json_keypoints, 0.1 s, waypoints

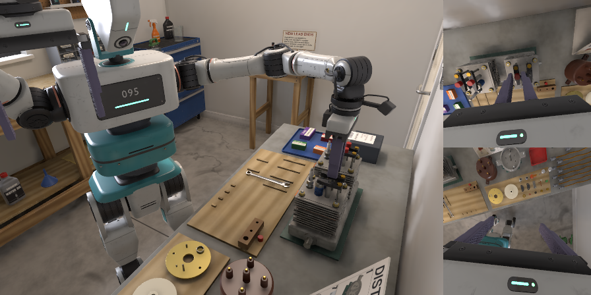R 420 -200 461, 0 0 -100, 0 -100 0, 128. L 584 368 210, 0 0 -100, 40 -91 0, 23. Base. Camera 953 -205 652, -73 46 -50, 55 83 -5
{"right": {"points": [420.0, -200.0, 580.7, 420.2, -125.8, 460.8, 420.0, -273.8, 460.7]}, "left": {"points": [584.0, 368.3, 330.0, 592.8, 348.7, 210.0, 575.5, 387.8, 210.0]}, "base": [0.0, 0.0, 0.000]}

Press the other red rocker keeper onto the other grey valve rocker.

{"right": {"points": [419.6, -199.8, 580.5, 419.9, -125.6, 460.6, 419.7, -273.6, 460.4]}, "left": {"points": [578.9, 352.4, 362.3, 587.8, 332.8, 242.3, 570.4, 371.9, 242.3]}}
